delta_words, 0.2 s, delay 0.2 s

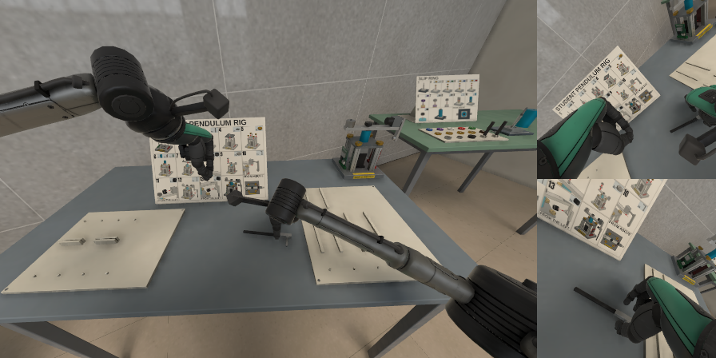R 17 405 338, -6 100 0, 17 1 98, 18, tips 15 23 125, 16 70 125, 6 43 74, -10 40 66, -21 39 60. L -143 218 338, 1 100 1, -10 1 -100, 0, tips 14 -42 123, 17 -50 124, 7 -45 62, -10 -43 55, -22 -42 51. Base. Head 6 21. Camera 1210, -2 57 82, 100 3 0

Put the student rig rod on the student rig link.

R down 7 away 1 tipleft 1 close 5t500504500i500498500m500501499r500500500l500500500 L right 0t504477489i505523487m500500500r500500500l500500500
